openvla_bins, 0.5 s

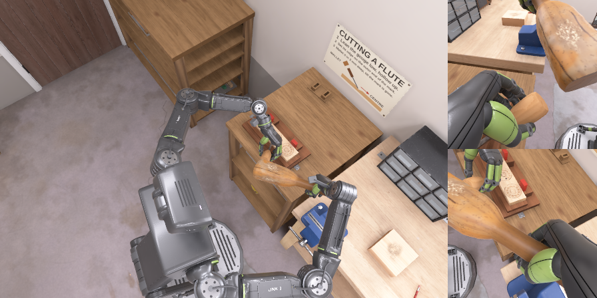R 328 171 1255, -35 57 74, 24 -71 66, 0, tips 15 50 120, 21 54 124, 5 41 118, -11 43 119, -28 49 109. L 187 30 1413, -24 81 53, -90 -39 19, 32, tips 14 -23 124, 21 -71 125, 4 -69 125, -12 -65 122, -27 -66 109. Base. Camera 2278, -2 -42 -91

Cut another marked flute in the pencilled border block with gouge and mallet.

115 150 91 126 101 106 0 128 128 128 128 128 128 128 128 128 128 128 128 128 128 128 128 129 129 128 128 128 45 129 128 128 129 128 128 128 128 128 128 128 128 128 128 128 128 128 128
